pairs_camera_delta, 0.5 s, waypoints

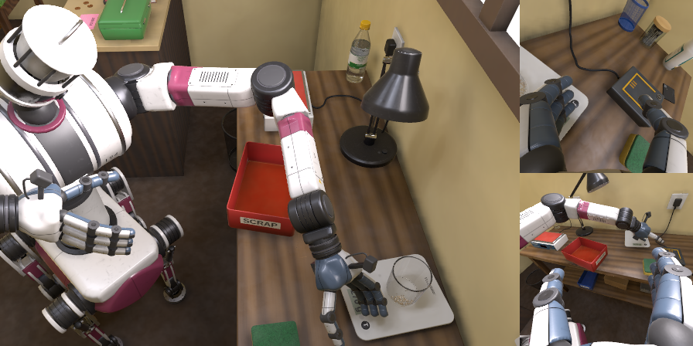R -249 60 711, 87 -2 50, 36 71 -60, 126, tips 0 -75 145, 23 74 147, 0 74 147, -23 74 147. L 187 291 791, 38 93 0, -72 29 -63, 98, tips 0 59 145, 23 -57 147, 0 -57 147, -23 -57 146. Camera 881, 0 -66 -75

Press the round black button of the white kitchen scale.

R: position x=+0 y=+0 z=+0 rotation rx=+0.0 ry=+0.0 rz=-0.1 | L: position x=+7 y=+10 z=-5 rotation rx=-1.3 ry=-0.2 rz=+1.1 grip=+1 thumb thumb_x=+0 thumb_y=+0 thumb_z=+0 index index_x=+0 index_y=-1 index_z=+0 middle middle_x=+0 middle_y=+0 middle_z=+0 ring ring_x=+0 ring_y=+0 ring_z=+1
